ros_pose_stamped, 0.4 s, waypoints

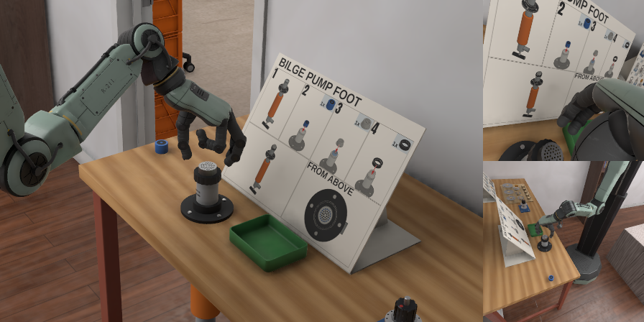R 559 -227 132, 0 -2 -100, 20 -98 2, 67, tips 20 13 149, 31 98 150, 8 99 150, -13 48 80. Base. Camera -750 -735 918, 82 28 -50, 33 -94 3
pose: {position: {x: 0.5590, y: -0.2273, z: 0.1324}, orientation: {x: 0.995, y: 0.101, z: 0.001, w: 0.008}}
gripper: {position: 0.0665}
thumb: {thumb_x: 0.0198, thumb_y: 0.0129, thumb_z: 0.1488}
index: {index_x: 0.0308, index_y: 0.0984, index_z: 0.1500}
middle: {middle_x: 0.0082, middle_y: 0.0986, middle_z: 0.1498}
ring: {ring_x: -0.0134, ring_y: 0.0484, ring_z: 0.0802}
base: {forward: 0.0000, left: 0.0000, turn_left: 0.000}

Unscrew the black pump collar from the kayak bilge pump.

pose: {position: {x: 0.5590, y: -0.2263, z: 0.0989}, orientation: {x: 1.000, y: 0.030, z: 0.000, w: 0.008}}
gripper: {position: 0.0614}
thumb: {thumb_x: 0.0198, thumb_y: 0.0164, thumb_z: 0.1488}
index: {index_x: 0.0308, index_y: 0.0949, index_z: 0.1500}
middle: {middle_x: 0.0082, middle_y: 0.0951, middle_z: 0.1498}
ring: {ring_x: -0.0134, ring_y: 0.0477, ring_z: 0.0797}
